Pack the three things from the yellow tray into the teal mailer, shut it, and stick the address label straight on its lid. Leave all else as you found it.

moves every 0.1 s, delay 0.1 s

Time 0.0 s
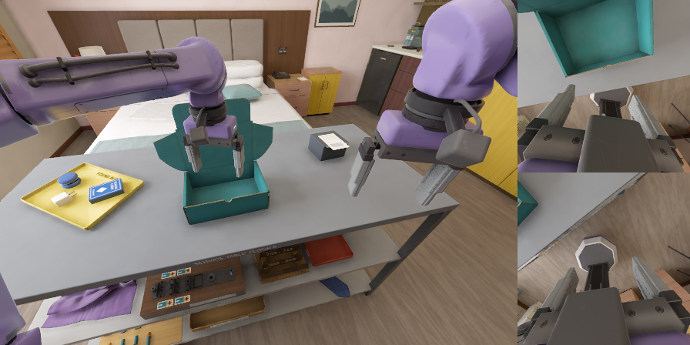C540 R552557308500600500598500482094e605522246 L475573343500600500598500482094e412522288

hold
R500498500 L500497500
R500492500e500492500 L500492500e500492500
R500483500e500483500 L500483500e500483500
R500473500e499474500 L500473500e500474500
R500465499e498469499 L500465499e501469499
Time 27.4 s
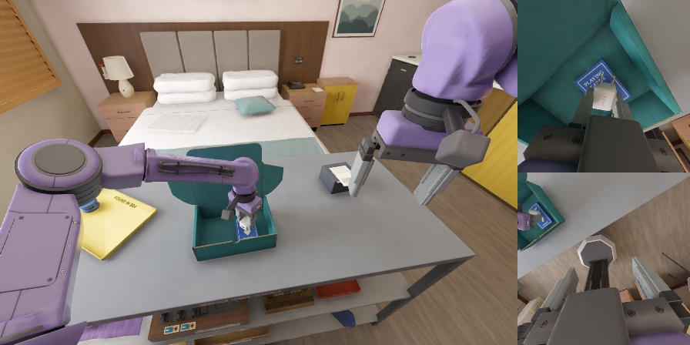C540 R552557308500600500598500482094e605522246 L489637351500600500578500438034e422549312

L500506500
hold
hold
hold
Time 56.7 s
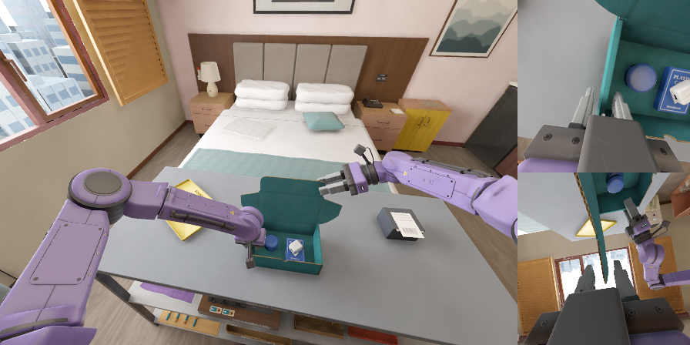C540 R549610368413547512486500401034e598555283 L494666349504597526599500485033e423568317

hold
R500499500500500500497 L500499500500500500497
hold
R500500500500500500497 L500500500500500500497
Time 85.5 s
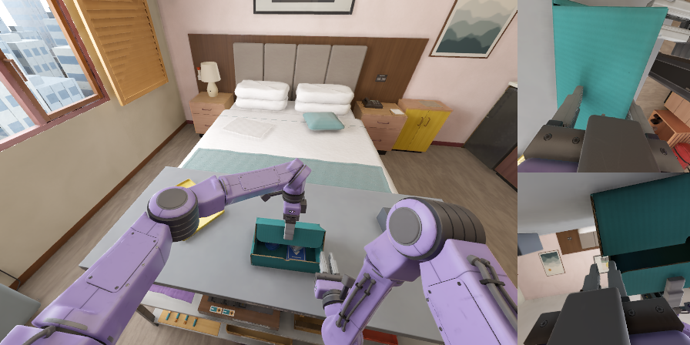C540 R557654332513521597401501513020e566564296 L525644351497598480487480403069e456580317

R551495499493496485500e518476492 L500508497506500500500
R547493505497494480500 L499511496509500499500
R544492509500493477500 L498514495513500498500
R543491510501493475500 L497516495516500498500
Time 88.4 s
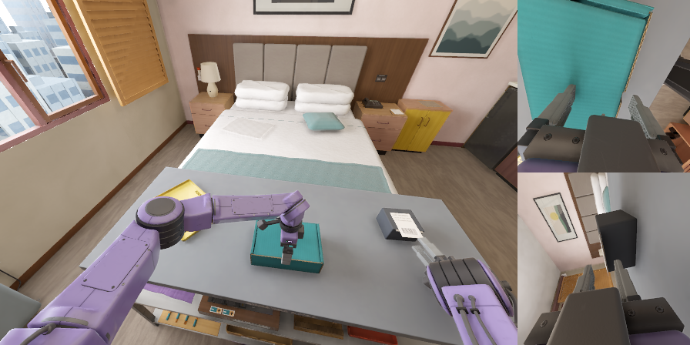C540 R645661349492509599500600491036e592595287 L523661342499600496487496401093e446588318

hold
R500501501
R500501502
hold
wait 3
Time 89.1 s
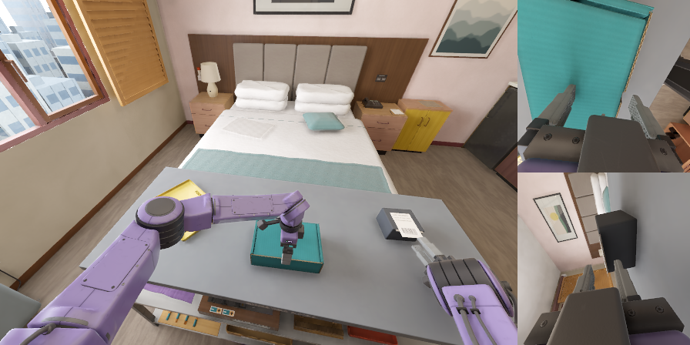C540 R645662349492509599499600491036e593595287 L523661342499600496487496401093e446588318

R500500502 L499488501
R500501505 L500474505
R500501511 L502460519501501500500
R500501516 L504453534502501499460
R500501519 L506452545503501499460
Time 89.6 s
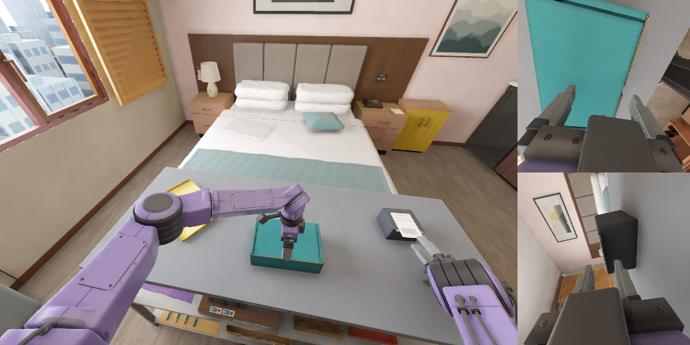C540 R645662351492509599500600491036e593595286 L523654345499600496487496401087e446585318

R500501520 L507455549503500499460
R500501517 L506464543503500500460
R500501513 L504474532503500500460
R500500507 L502484519502500500481
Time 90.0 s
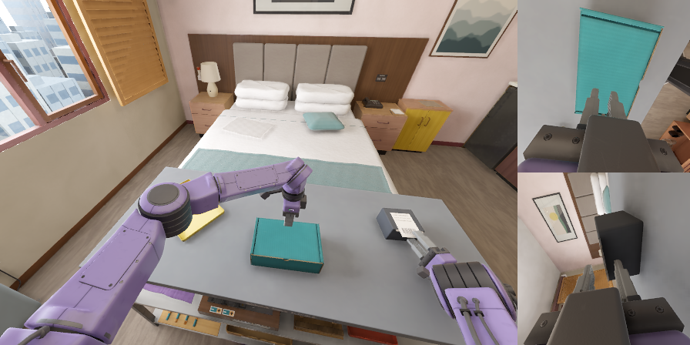C540 R645662356492509599499600491036e594596285 L525641358500600498486498401010e452578318

hold
hold
R499499500500500500464
hold
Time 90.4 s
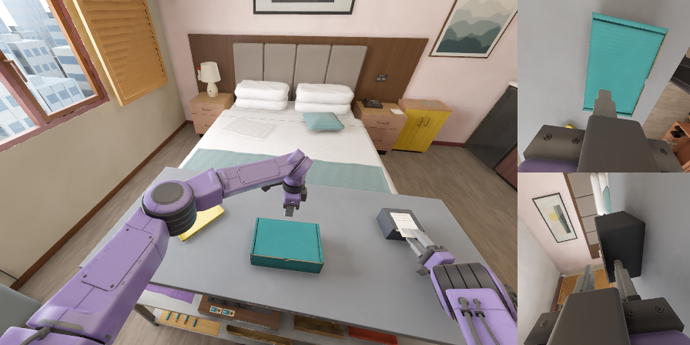C540 R645662358492509599499600491036e594596285 L526638362500600500486500401000e455576317

R500500500
R500500500
hold
hold
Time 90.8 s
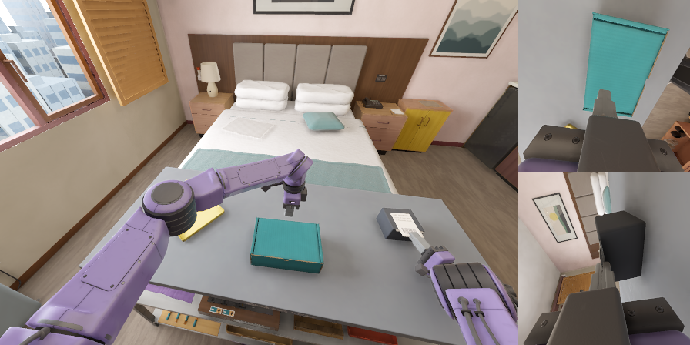C540 R645662358492509599499600491000e594596285 L526638362500600500486500401000e455576317

hold
hold
R500500499
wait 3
R500496499
R500490499
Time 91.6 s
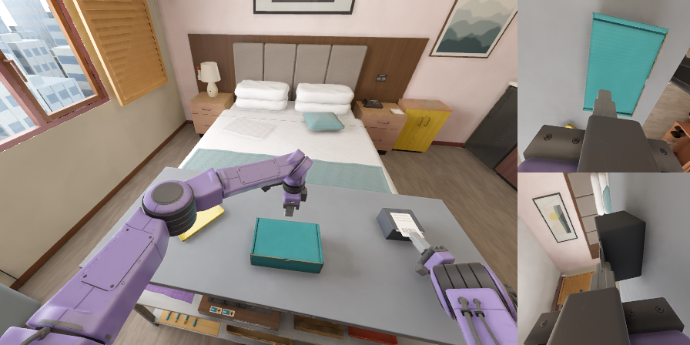C540 R645662358492508599499600491000e594596285 L526638362500600500486500401000e455576317

R500479499
R499469499e488476513
R495457500
R488452499 L500500500
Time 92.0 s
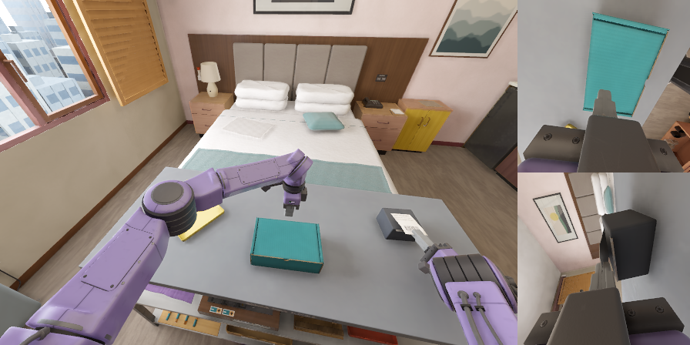C540 R644656358492509599499600491000e593592287 L526638362500600500486500401000e455575317

R471460498
R452474495500500500500
R436487493
R427495492500501500500
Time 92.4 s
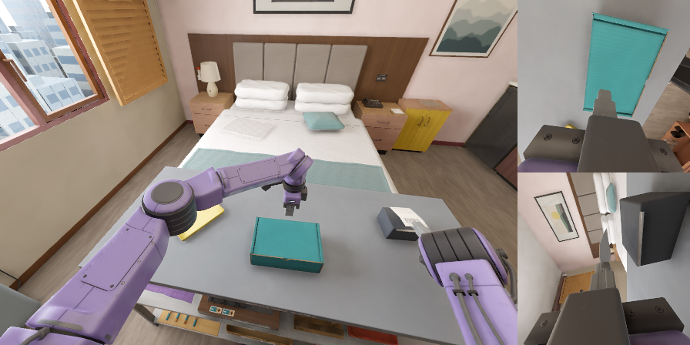C540 R636644357493509599499600491000e584580293 L526637362500600500486500401000e455575317

R423499492e444478510
R422500492e451476506
R422501492e467469501
R422502491500500500500e484463497
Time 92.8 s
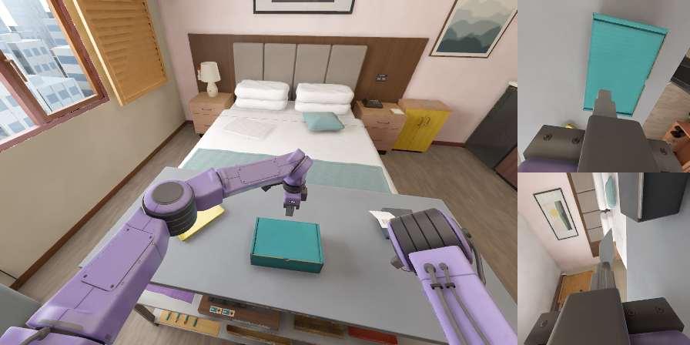C540 R614644354494509599499600491000e569572296 L526638362500600500486500401000e455576317

R421502492e492463495
R420501492e497466494
R419500493e495472494
R420500492499500500500e495479495
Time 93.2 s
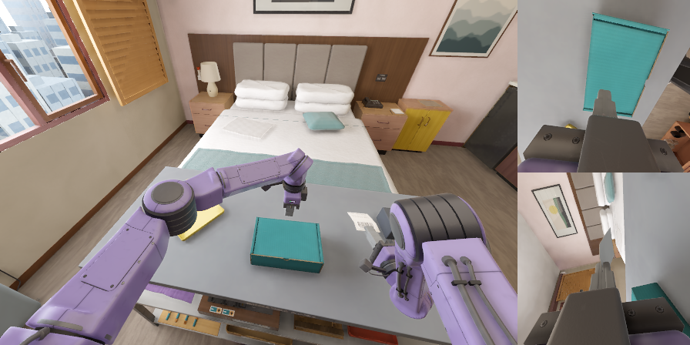C540 R590644352495509599499600491000e564561295 L526637362500600500486500401000e455575317

R420500492e493485496
R420501492e497489497
R421500492e492494498
R421501492e494499500
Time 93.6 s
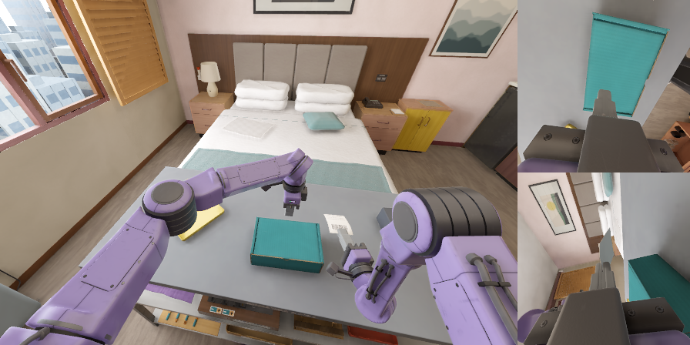C540 R567644349496510599499599490000e563555294 L526638362500600500486500401000e455575317

R422500492500500500500e491503501
R422500492e488507502
R425500492e491512503
R429500492e488513503
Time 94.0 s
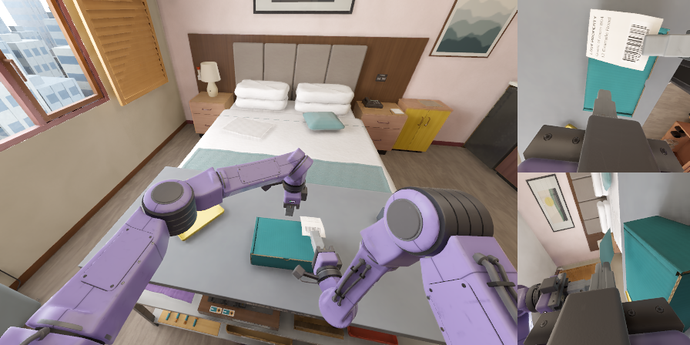C540 R543644347496510599499599490000e560555294 L526637362500600500486500401000e455575317

R443500493e496515504
R457500495500500501500e501514504
R475500497
hold
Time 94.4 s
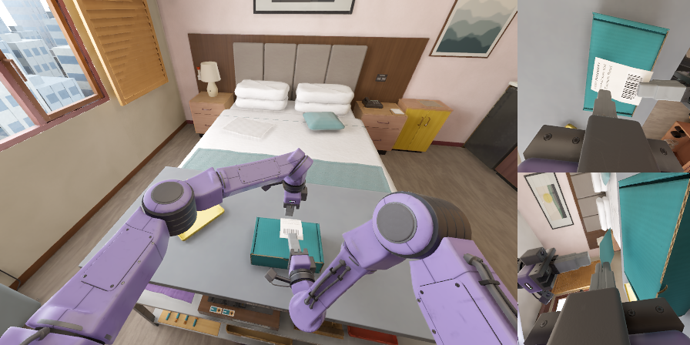C540 R526644345496510599499599490000e558560295 L526638362500600500486500401000e455575317

R495500500500500500500
hold
hold
R500500499
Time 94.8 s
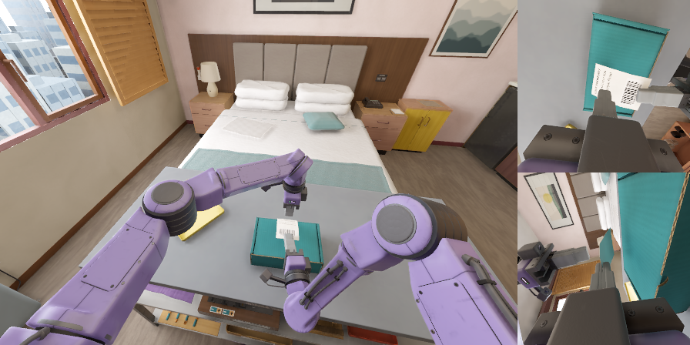C540 R524645345496510599499599490000e558562295 L526638362500600500486500401000e455576317

hold
R501505499499500500500 L500503500
R501511499497499500500 L500507499
R501518497495499501500 L500515499
R502523496494499501500 L501522499
R501524495494500501500 L501528500
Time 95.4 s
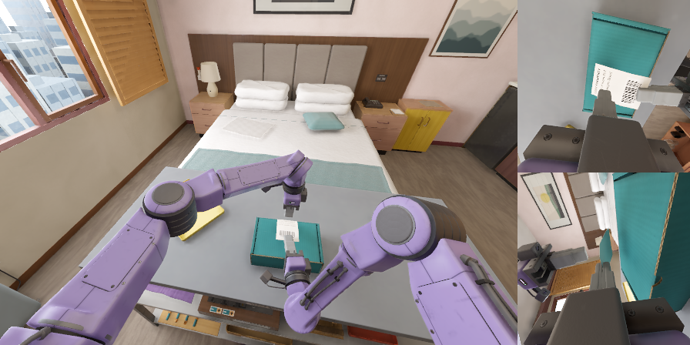C540 R524647345496513599499599487000e559563296 L526639362500600500486500401000e455576317

R501524495494500501500 L501531500
R500519496495500501500 L500532500500499500500
R500514497496500500500 L500531500
R499508498 L500529499
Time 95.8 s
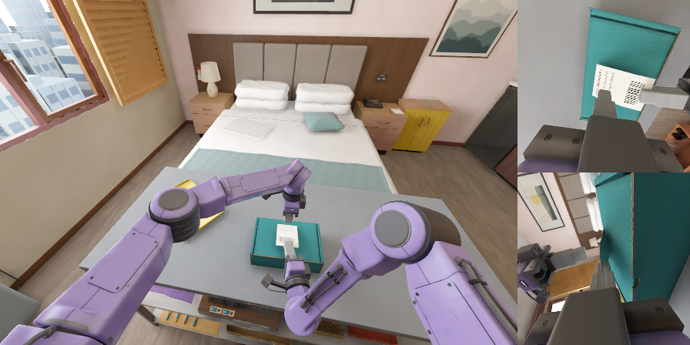C540 R524654343495519598498598481000e560567296 L526648362500600500486500401000e456581317

L501526499
L501523499
L500520499
L500516500
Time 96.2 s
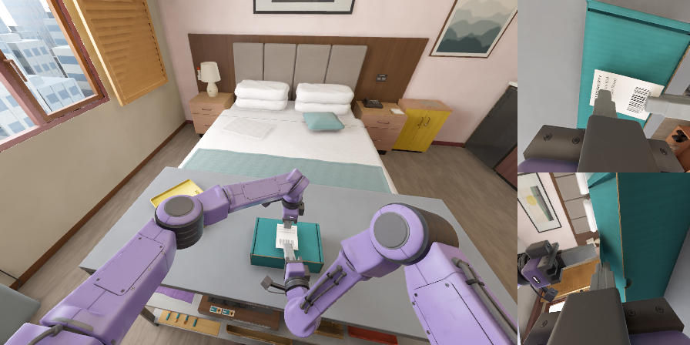C540 R524656343496521598498598479000e560568296 L526657362500600500487500401000e458586316

L500511501
L500506500
hold
hold
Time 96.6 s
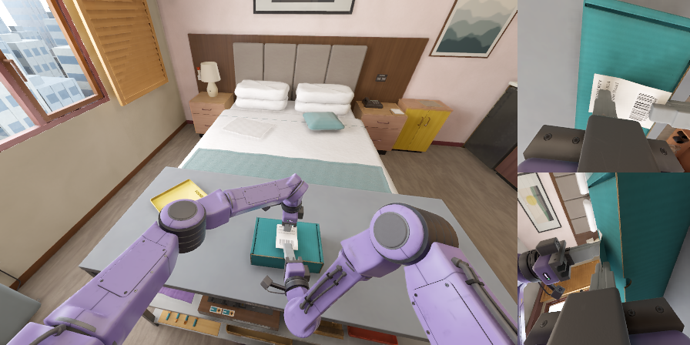C540 R524656343496521598498598479000e560569297 L526661362500600500487500401000e459588315

hold
R500500500500500500514
hold
hold
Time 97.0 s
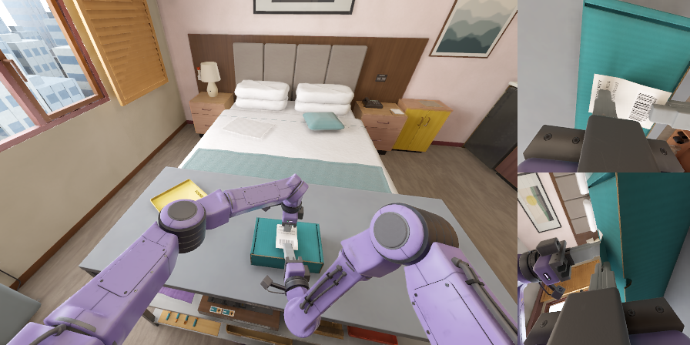C540 R524656343495521598498598479014e561569297 L526661362500600500487500401000e459588315

hold
R501499498
R501498495
R501497489
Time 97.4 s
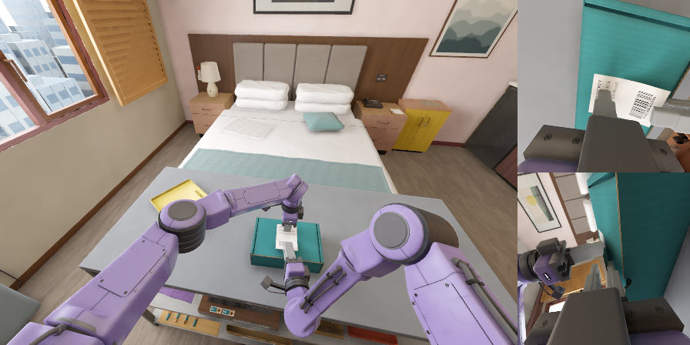C540 R524656343495521598498598479014e561569297 L526661362500600500487500401000e459588315

R501495481
R501492475
R501488470
R502484467e494486498 L500499500
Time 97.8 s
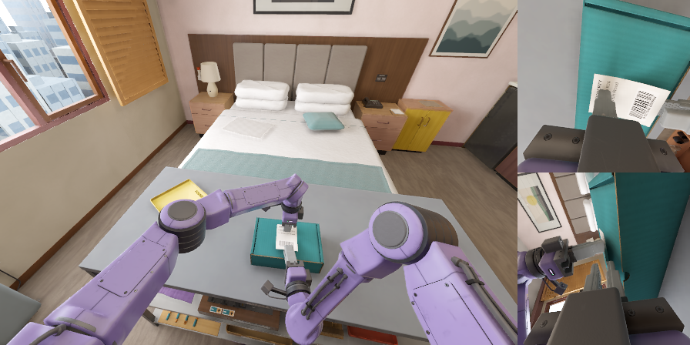C540 R524655339495521598498598479014e559567297 L526661362500600500487500401000e459588316

R502482466e499488498 L499494499
R502482471e502491498 L499491492
R501485477 L497490480
R501489485 L497494472
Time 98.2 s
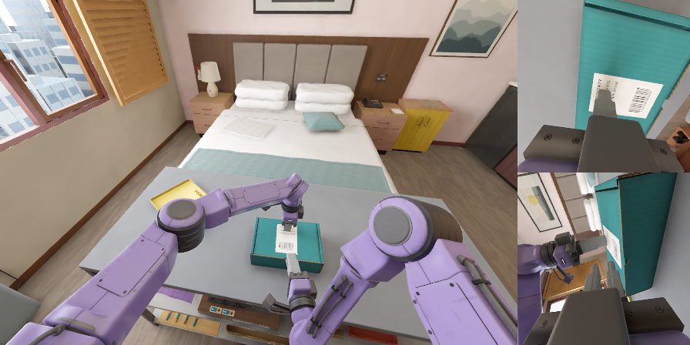C540 R525650328495521598498598479014e558563296 L526659361500600500487500401000e458587316

L496501473
L497506480
L498510488
hold
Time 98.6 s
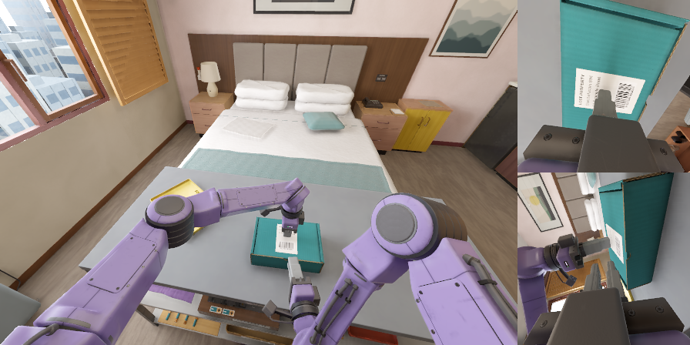C540 R525647325495521598498598479014e558561296 L525659354500600500487500401000e452586317

L500501498
L500495495
L498491488
L497491480
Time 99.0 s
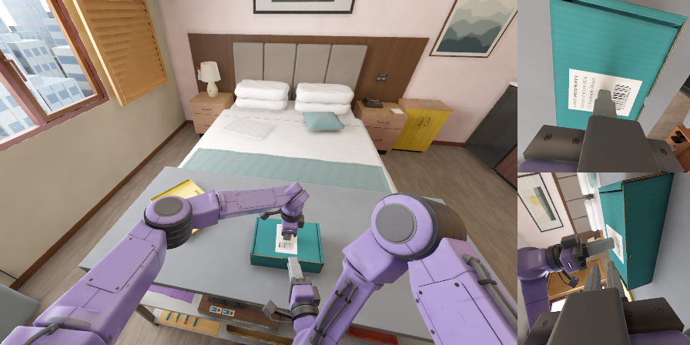C540 R525647325495521598498598479014e558561295 L525660352500600500487500401000e451587317

L496494473
L497499474
L498506480
L499510489
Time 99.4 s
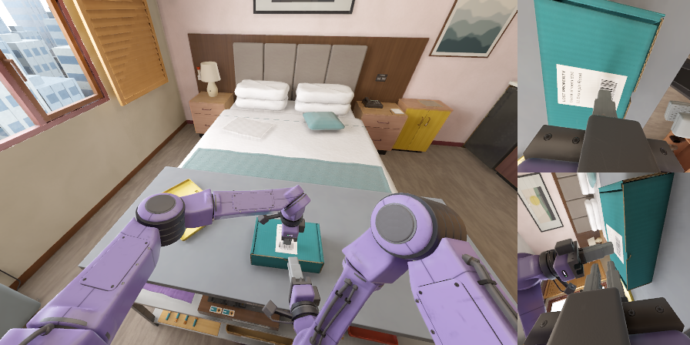C540 R525647325495521598498598479014e558561295 L524658345500600500487500401000e447586318

L500511495
R500500500 L500509499
hold
hold
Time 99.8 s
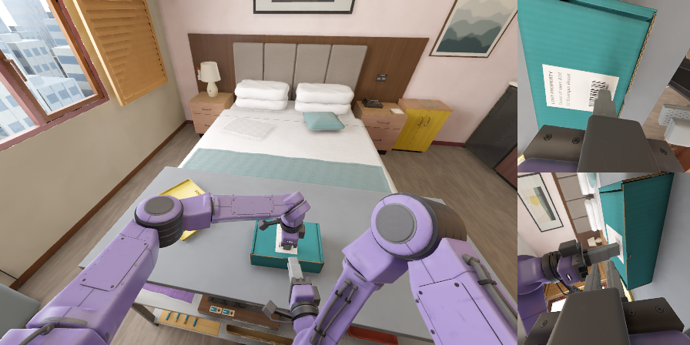C540 R525647325495521598498598479014e558561295 L524661343500600500487500401000e446587318

hold
R502496499500500500540 L500489499
R505492499500500500540 L498476500500500500540
R512482498500500500540 L488461500500500500540
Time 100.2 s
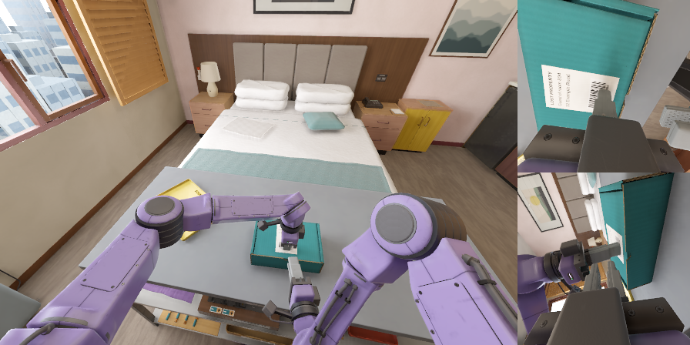C540 R525647325495521598498598479029e558561295 L524661343500600500487500401000e446587318

R517474497500500500540 L476452501500500500540
R521467497 L462450501500500500540
R522465497 L452450501500500500540
R519470498 L447454501500500500518
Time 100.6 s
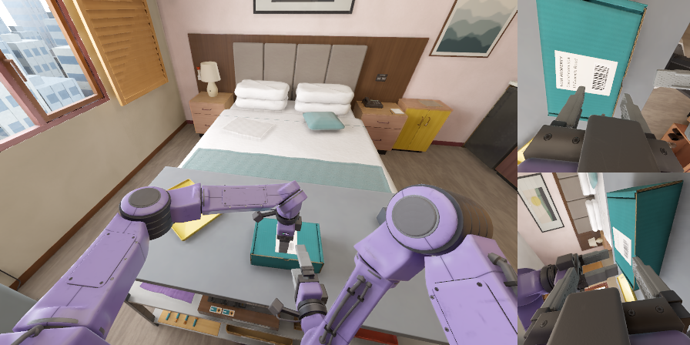C540 R529640324495521598498598479094e562554294 L518648343500600500487500401077e439580319

R514478498 L448457501
R509487499 L457466501
R504493499 L469474500
L481485500
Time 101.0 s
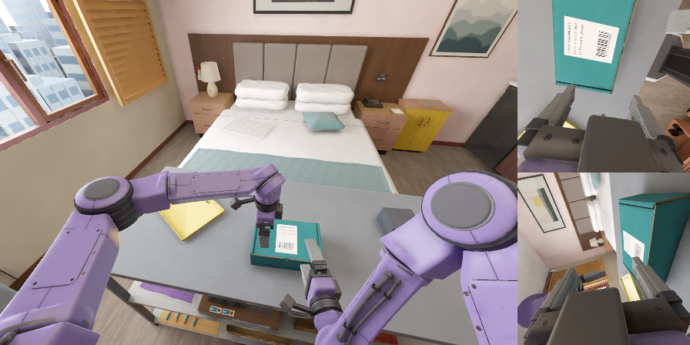C540 R534633323495521598498598479094e568546290 L503635344501600501487501401094e424573317

hold
hold
hold
hold
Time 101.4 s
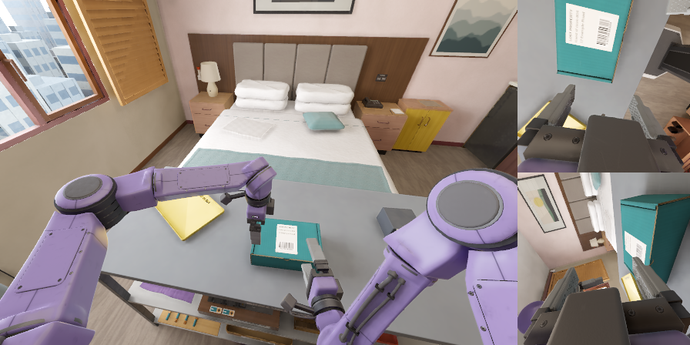C540 R535632323496521598498598479094e569545290 L499631343500600500487500401094e419571316

R500500500
hold
hold
hold
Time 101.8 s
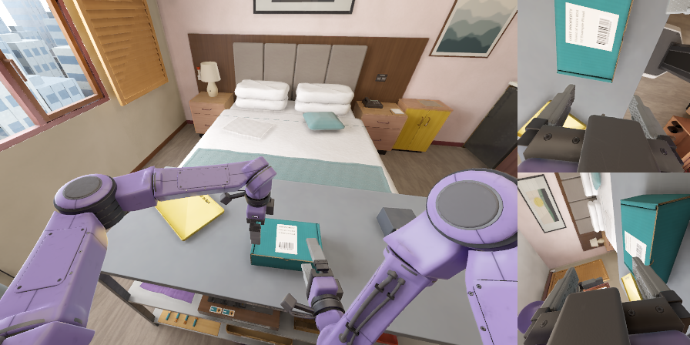C540 R535632323496521598498598479094e569545290 L499631344500600500487500401094e419571316

hold
hold
hold
hold
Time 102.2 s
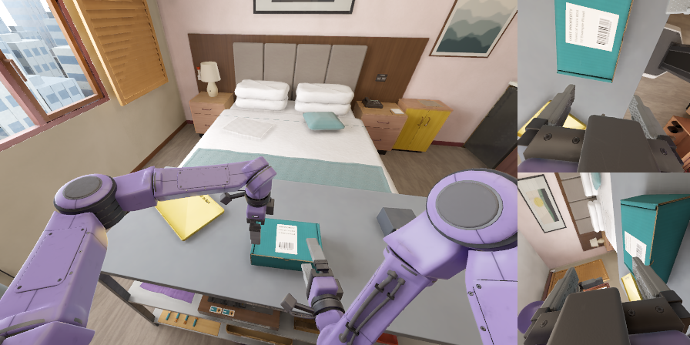C540 R535632323496521598498598479094e569545290 L499631344500600500487500401094e419571316

done
